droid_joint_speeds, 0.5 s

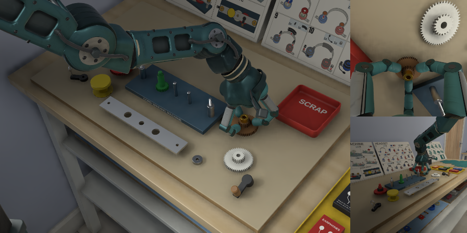R joints 51 32 39 -38 -45 -116, 351 -419 23, 0 -1 -100, 7 100 -1, 35, tips 0 -26 136, 22 13 136, -22 13 136. Torso joints 813. Base. Camera -441 -454 894, 67 16 -72, 13 -99 -9

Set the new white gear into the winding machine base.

[0.08, -0.25, 0.74, 0.23, -0.40, -0.36, 0.75, 0.000, -0.001, 0.002, 0.002, 0.002, 0.000, -0.002, 0.002, 0.000, 0.000, 0.000, 0.000, 0.000]
